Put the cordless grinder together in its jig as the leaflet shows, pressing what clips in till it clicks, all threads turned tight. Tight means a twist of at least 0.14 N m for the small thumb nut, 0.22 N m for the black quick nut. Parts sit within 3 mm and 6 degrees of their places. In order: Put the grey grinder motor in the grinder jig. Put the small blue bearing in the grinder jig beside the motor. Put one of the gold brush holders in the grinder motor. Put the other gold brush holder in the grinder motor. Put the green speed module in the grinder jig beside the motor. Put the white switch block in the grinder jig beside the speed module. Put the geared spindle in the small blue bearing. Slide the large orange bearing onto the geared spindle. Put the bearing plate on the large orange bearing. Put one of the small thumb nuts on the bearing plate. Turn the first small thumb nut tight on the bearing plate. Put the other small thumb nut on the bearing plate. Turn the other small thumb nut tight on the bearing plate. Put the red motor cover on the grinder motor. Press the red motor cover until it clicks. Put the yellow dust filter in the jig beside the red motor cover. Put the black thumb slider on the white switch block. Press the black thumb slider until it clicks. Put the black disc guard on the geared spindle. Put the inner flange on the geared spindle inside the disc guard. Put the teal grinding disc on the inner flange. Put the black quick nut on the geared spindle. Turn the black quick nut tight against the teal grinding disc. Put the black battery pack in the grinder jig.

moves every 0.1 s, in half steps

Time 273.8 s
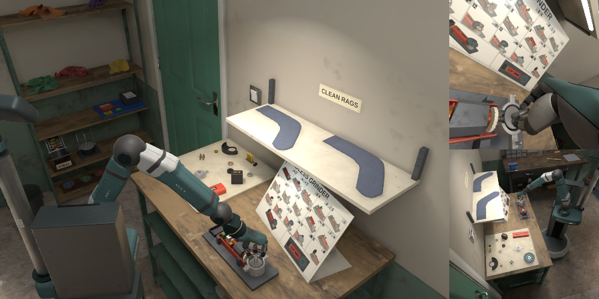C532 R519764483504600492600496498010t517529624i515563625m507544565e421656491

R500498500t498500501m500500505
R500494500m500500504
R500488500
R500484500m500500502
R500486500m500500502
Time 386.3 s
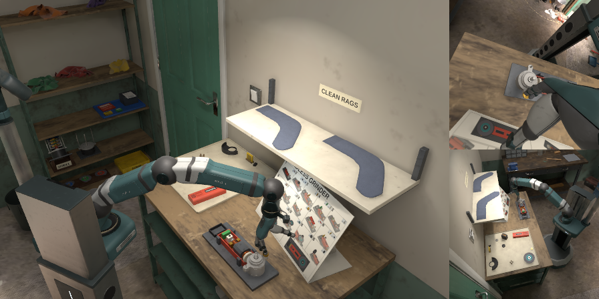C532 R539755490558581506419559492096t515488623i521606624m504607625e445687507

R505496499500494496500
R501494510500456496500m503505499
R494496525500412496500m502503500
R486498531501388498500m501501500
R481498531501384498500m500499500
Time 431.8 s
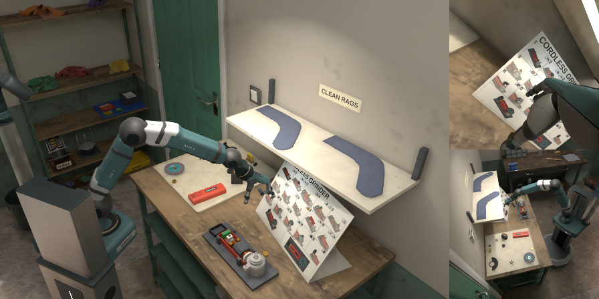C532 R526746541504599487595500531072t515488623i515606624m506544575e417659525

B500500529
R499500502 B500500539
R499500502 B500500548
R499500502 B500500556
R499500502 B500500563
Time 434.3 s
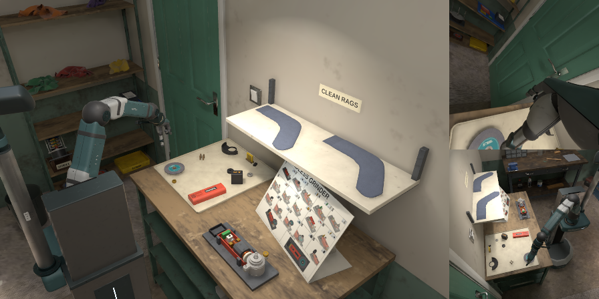C532 R417746661514599497522500598072t515488623i515606624m506544575e376659559

R500500500
hold
hold
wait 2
B499500500
B493500500
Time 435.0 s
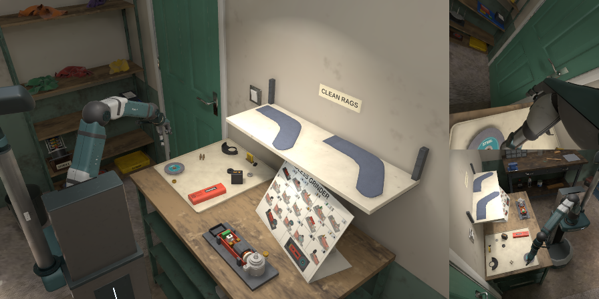C532 R417746661514599497522500598072t515488623i515606624m506544575e376659559

B483500501
B472500501
B462500501
B453500501
B445500501
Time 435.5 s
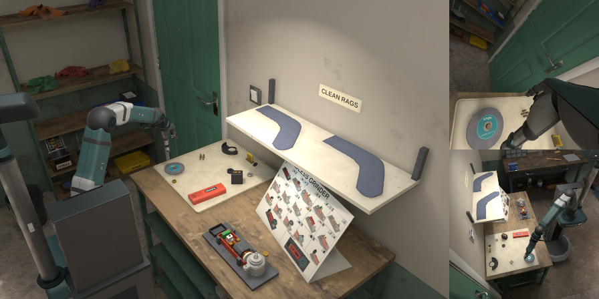C532 R427746647514599497522500598072t515488623i515606624m506544575e384659546

B439500501
B434500501
B430500501
B428500501
B426500501
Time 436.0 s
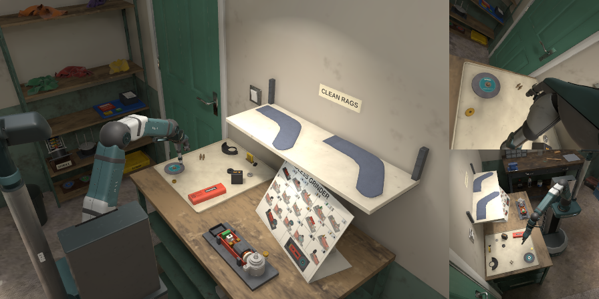C532 R446746618513599497521500598072t515488623i515606624m506544575e403659519

B428500502
B430500502
B435500501
B441500501
B448500501
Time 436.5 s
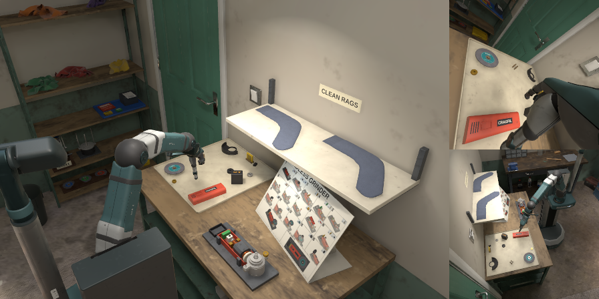C532 R463746592513599497521500598072t515488623i515606624m506544575e422659490

B456500501
B464500500
B474500500
B485500500
hold
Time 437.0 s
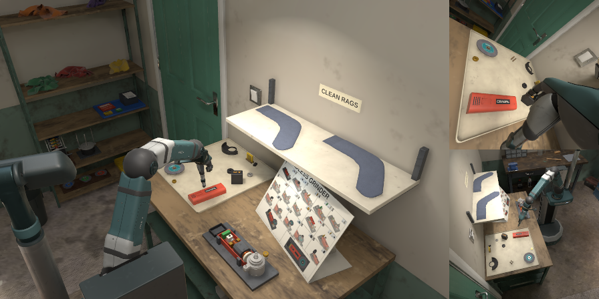C532 R472746578513599497521500598072t515488623i515606624m506544575e432659476

hold
hold
hold
hold
hold
hold
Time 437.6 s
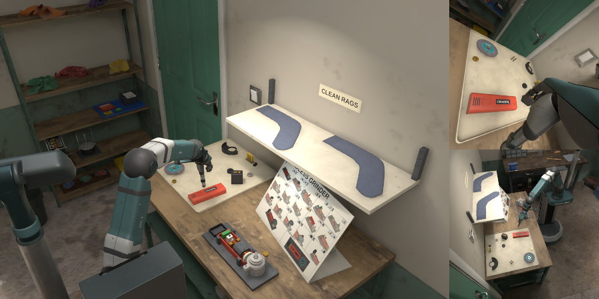C532 R472746579514599497521500598072t515488623i515606624m506544575e432659476

R495502504t500512502i500488502
R486508512500498500500t500517502i500482502
R469518528500492500500t500515501i500484501
R451530545500488500500t500510500i500488500
R436538559500486500500t500509500i500489500
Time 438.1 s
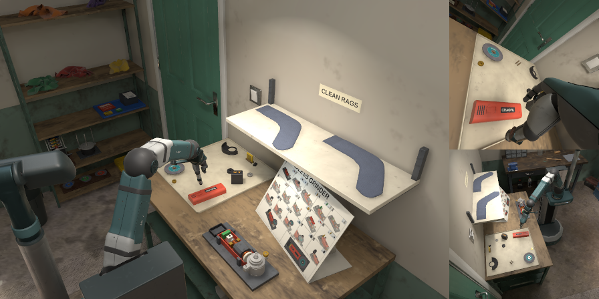C532 R465750586514599497515501599044t515506625i515585625m506544575e431661480

R427542566500484500500t500513500i500488500
R423544568500484500500i500488500
R422544570502484501500t500509500i500495500
R422544570503486499500t500503500i500498500
R423544568503486499500t501509498i501488498m500500498
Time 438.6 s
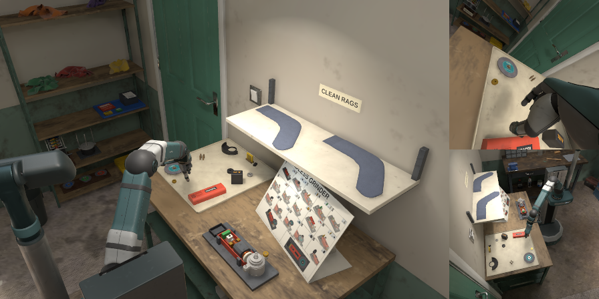C532 R447761603514599499502500600025t515519625i515574626m506544575e427671494

R423544568502486501500t500503500i500497500m500500499
R423544568500486500500t501513497i501487497m500500499
R429540562502488501500t499499501i499504501m500500501
R437536553502490501500
R457524537502494501500t499495501
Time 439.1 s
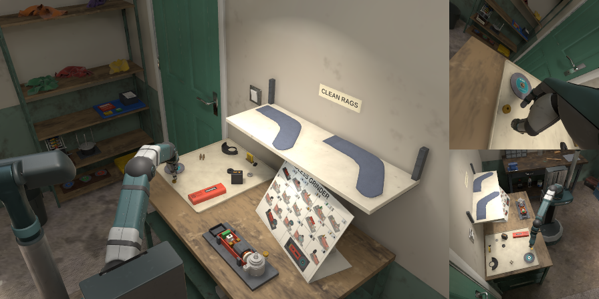C532 R430772619514599501491501600018t515523625i515570626m506544574e422686507

R476512520502496501500t500498500
R490502508
R496500502
hold
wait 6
R498504499
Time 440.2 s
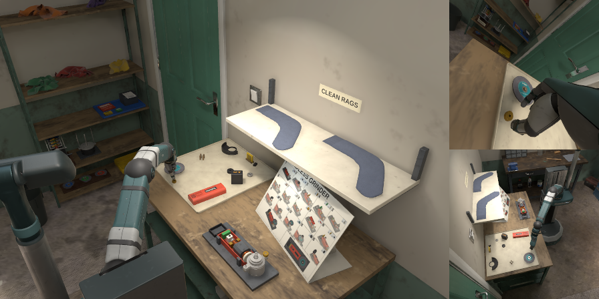C532 R428772621514599502490500600020t515523624i515571626m506544574e421689509

R498510499
R498522499
R500532500498498499500
R500536500
R500532500
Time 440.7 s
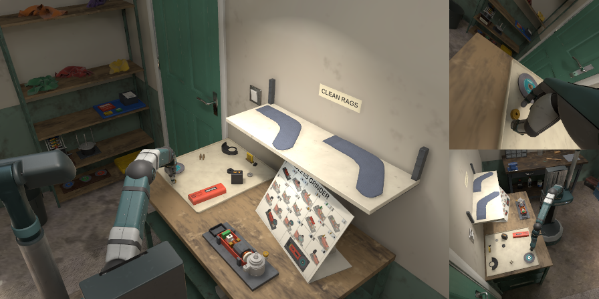C532 R428779621514599501489501599020t515523624i515571626m506544574e421692510

R498522499
R499514497
hold
hold
hold
Rt500506500i500494500
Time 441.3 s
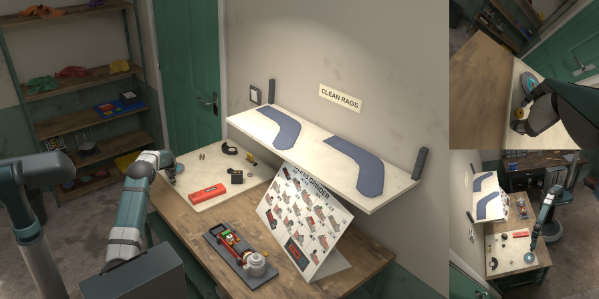C532 R428781620514599501489500599020t515523624i515571626m506544574e421693511

hold
R502502501500500500500i500493500
Rt500505500i500492499
Rt500504500i501492499
Rt500504500i501492499
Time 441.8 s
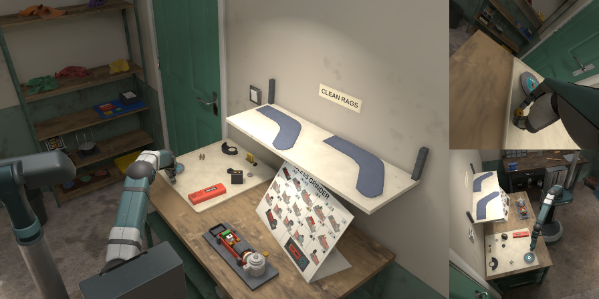C532 R428781621514599502489500599008t515531624i515564626m506544574e421693511

Rt500504500i501493500
Rt500502499i500496499
Rt501506498i501493497m500500498
Rt500508498i501491497m500500497
Ri501492498
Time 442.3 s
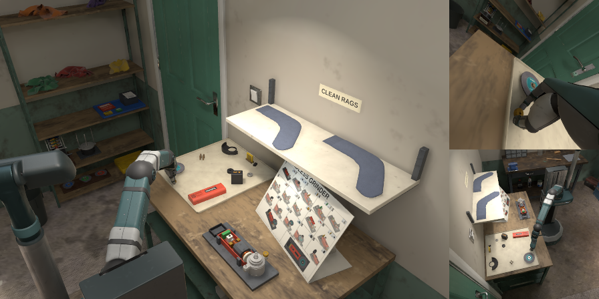C532 R428781621514599502489500599007t515531624i515562625m506544573e421693511

Ri501492498m500500497
R500498500t501508498m500500497
R500492500m500500497
R505476496
R511456490500502500500m500500497
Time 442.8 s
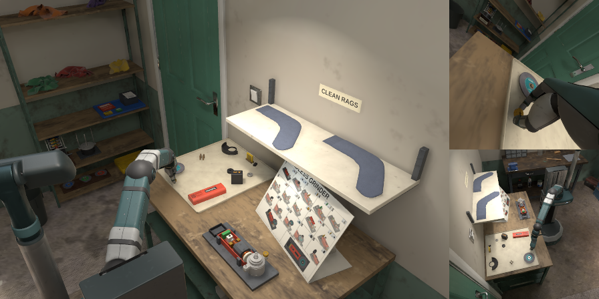C532 R428778620514599501490500599006t515532624i515562626m506544569e421692510

R530448478500506500500
R553458462500510500500
R573474446500512500500m500500497
R585484437500514500500
R589488435500516500500
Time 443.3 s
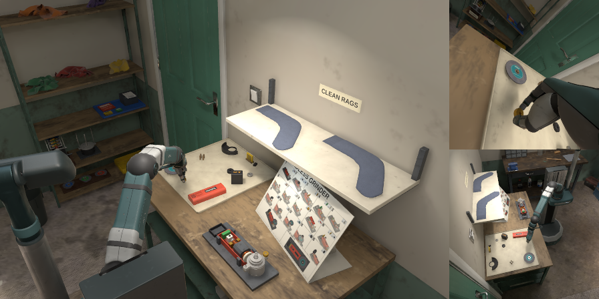C532 R444770608514599501499500600006t515532624i515562626m506544565e426680502

R592488434500516500500m500501498
R590488433498516499500
R590490433497518501500
R592490434500518500500
R593490435500518500500
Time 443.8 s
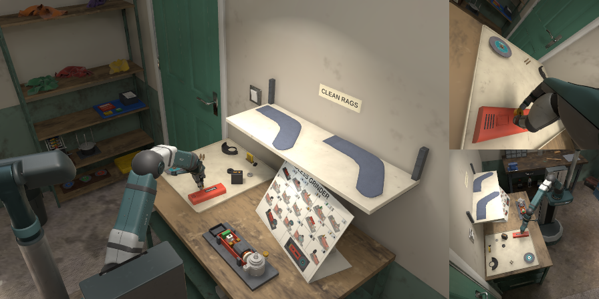C532 R466768591514599499515499599007t515532624i515562626m506545563e433671492

R592490434498518499500
R592490434497518501500
R593490432500520500500
R593490432500520500500
R593488432500520500500
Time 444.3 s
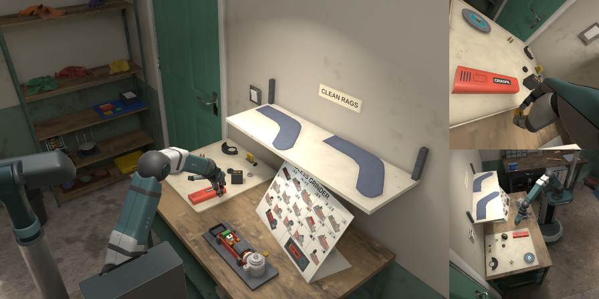C532 R486765576513599496530500595007t515532624i515562626m506545563e440666483

R593490432498520499500
R589490435498518499500
R580490441498518499500
R563494454500514500500
R539496470500508500500
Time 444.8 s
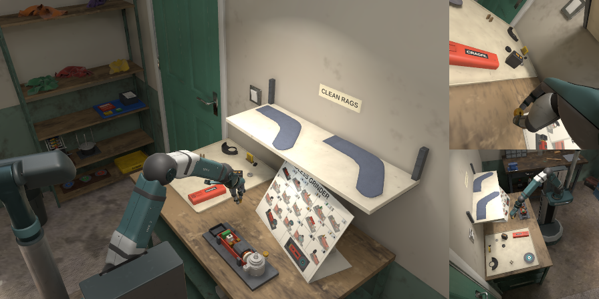C532 R506763561512599494544500590007t515532624i515562626m506545563e445664477

R519498484500504500500
R509498494
hold
hold
hold
B502500500
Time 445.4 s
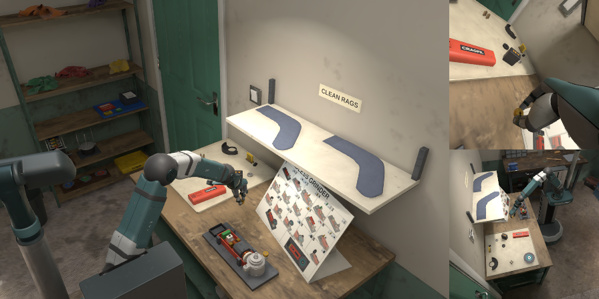C532 R509763559512599494546500589007t515532624i515562626m506545563e446664476

B508500500
B517500500
B527500500
B536500499
B544500499
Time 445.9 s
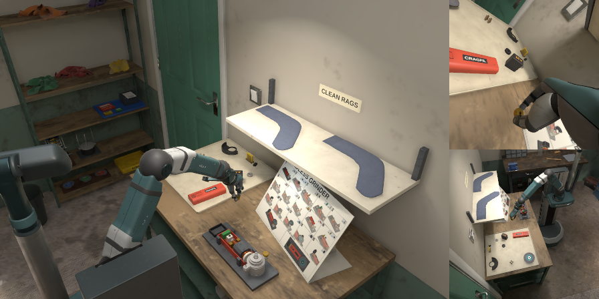C532 R503763567512599494546500589007t515532624i515562626m506545563e441664484

Rt502508498 B551500499
B557500499
B563500499
B568500499
B572500498
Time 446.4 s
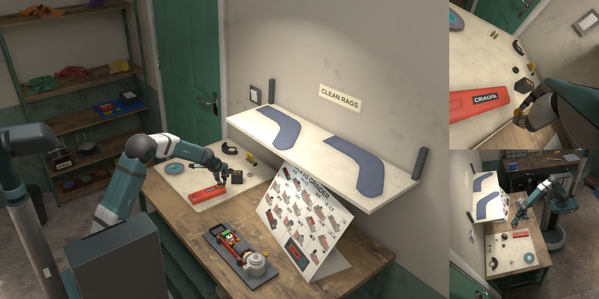C532 R487763591512599494546500589007t516532625i515562626m506545563e424664508

B574500498
B574500498
B574500499
B573500498
B571500499
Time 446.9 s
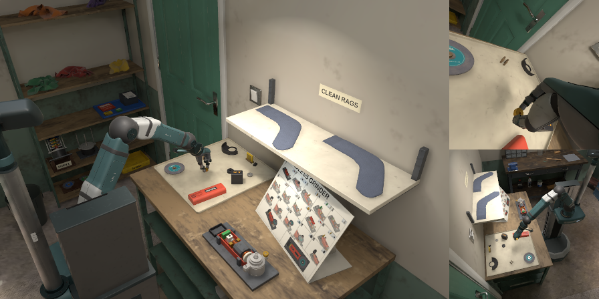C532 R466763622512599493547500588007t516532625i515562626m506545563e403664540

B567500499
B563500499
B556500498
B549500499
B541500499
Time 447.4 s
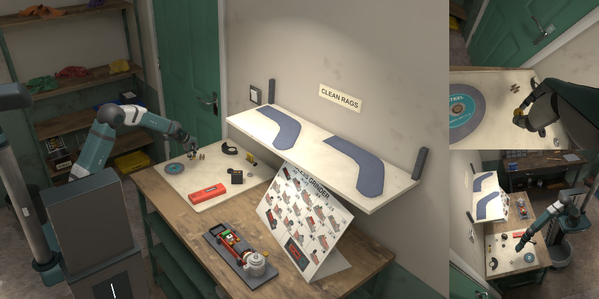C532 R449763647512599493547500588007t516532625i515562626m506545563e386664565

B534500499
B525500499
B515500500
B506500500
B501500495
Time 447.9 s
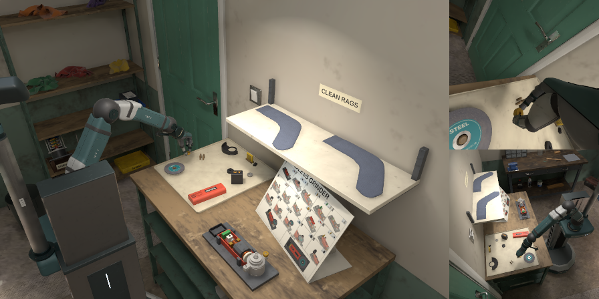C532 R443763656512599493547500588007t516532625i515562626m506545563e380664574

B499500486
B500500475
R500500500 B500500465
R501500498 B500500455
B500500446
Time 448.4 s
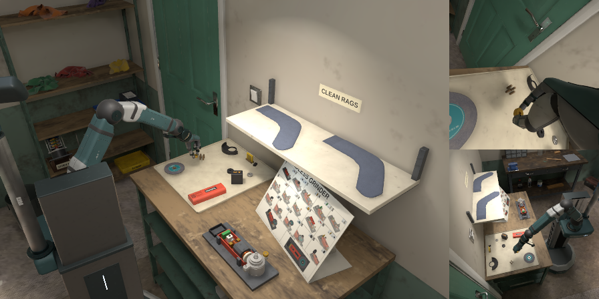C532 R456763647512599492556500583007t516532625i515562626m506545563e385664572

R501500498500500500500 B500500439
R500500500 B500500432
R501500498 B500500426
B500500420
B500500417
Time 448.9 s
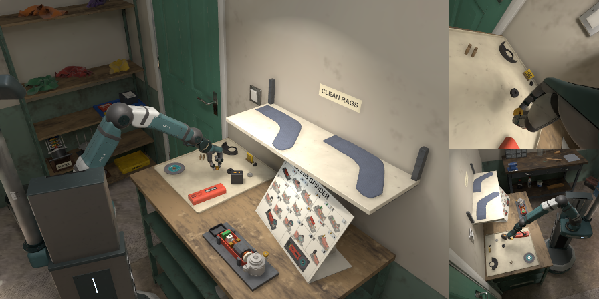C532 R484763618509599489574500567007t516532625i515562626m506545563e396664563

B500500415
B500500414
B500500414
B500500414
B500500417
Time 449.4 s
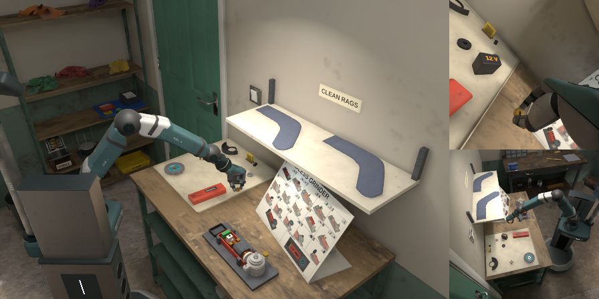C532 R505763580506599487590500544007t516532625i515562626m506545563e407664549

Rt500508498 B500500421
B500500426
B500500432
B500500439
B500500447
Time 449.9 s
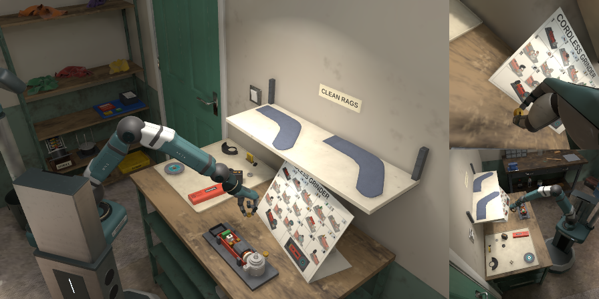C532 R516763535502599486599500517007t515532625i515562626m506545563e412664535

R500498500 B500500456
B500500465
R499500502 B500500476
R499500502 B500500486
R501500503
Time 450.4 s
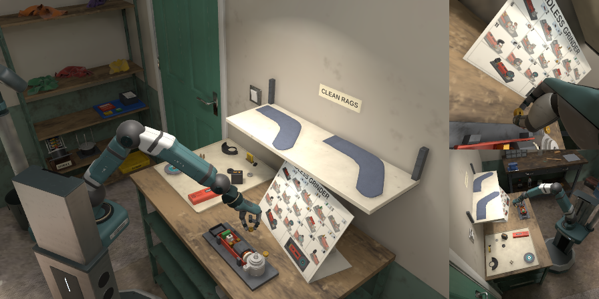C532 R516763518501599486600500506007t515532625i515562626m506545563e413663529

hold
hold
hold
R494498494
R485496486500504500500
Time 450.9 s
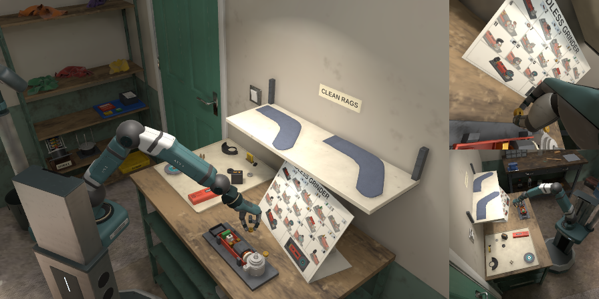C532 R516763517501599486600500506007t515532625i515562626m506545563e413663529

R464492467500508500500
R446486446500512500500
R440482426500516500500
R446480408500520500500
R472482396500520500500
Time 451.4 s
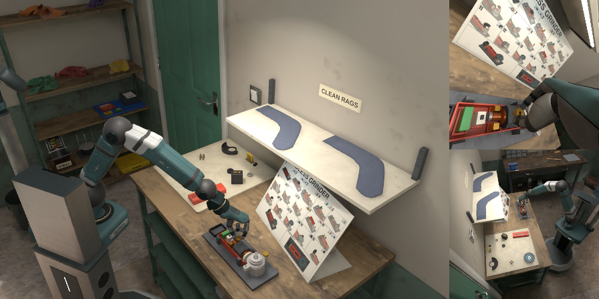C532 R504759503500599486600500494007t515532625i515562626m506545563e404658525

R501482391500520500500
R524486391500518500500
R535494400500516500500
R530510424500510500500
R518526450500506500500
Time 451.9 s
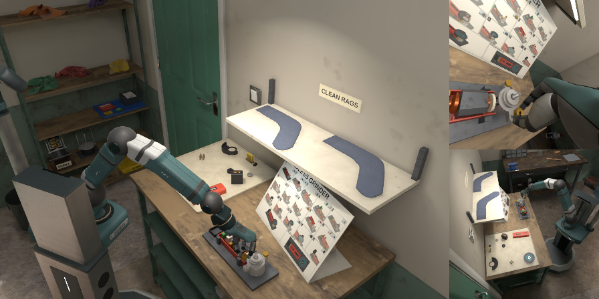C532 R508758479497599487598500480007t515532625i515562626m506545563e409663517

R509530477
R502522492
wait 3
R500500500
hold
hold
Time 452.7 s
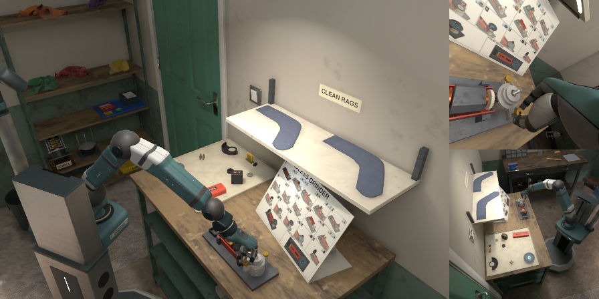C532 R510762476497599487598500479007t515532625i515562626m506545563e412665515

hold
hold
R500500500500500500500
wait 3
R499500502
R499502502
R499504502
R500506500
R500506500
R500506500
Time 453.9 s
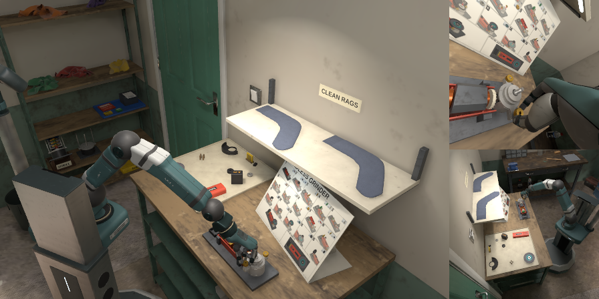C532 R509763476497599487598500479007t515532625i515562626m506545563e412665515

R498504499
hold
R500500500
hold
hold
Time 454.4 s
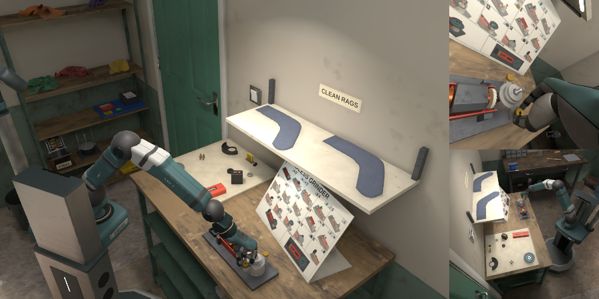C532 R509764476497599487598500479007t515532624i515562626m506545563e412666514

R500502500
R500504500
R500506500
R500506500t501507498i501494498
Rt500503499i500498499
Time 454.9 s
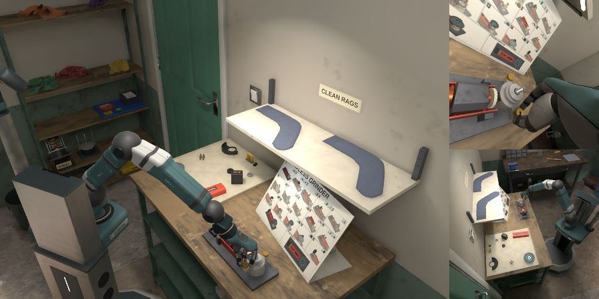C532 R509765476497599487598500479007t515532624i515562626m506545563e413666514

Rt500499500i500501500
Rt500497500i500503500
Rt500495500i500504500
Rt500494500i500505500m500500503
Rt500496500i500503500m500498507
Rm500497506
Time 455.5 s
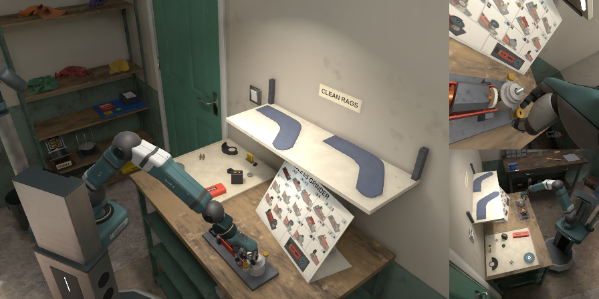C532 R509765476497599487598500479016t515526624i515568626m506545566e413666514

Rm500499506
R500498500m500501504
R500494500m500501504
R500488500
R500484500
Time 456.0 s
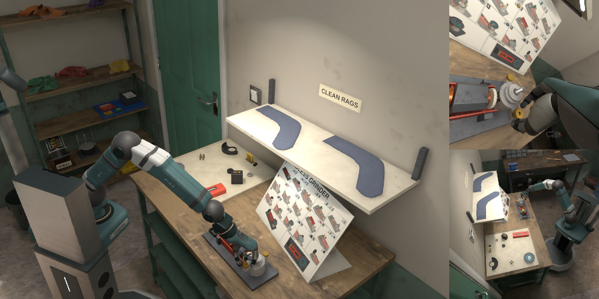C532 R509764476497599487598500479016t515525624i515568626m507544573e412666514

R500486500m500500501
R500490500
R500494500
hold
hold
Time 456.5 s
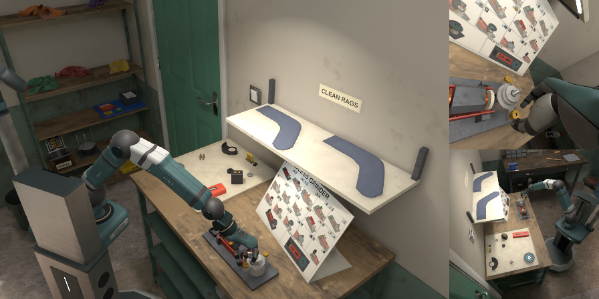C532 R510762476497599487598500479016t515525624i515568626m507544574e411665515

hold
R499496502
R497494501
R498488499
R500486500
R500486500
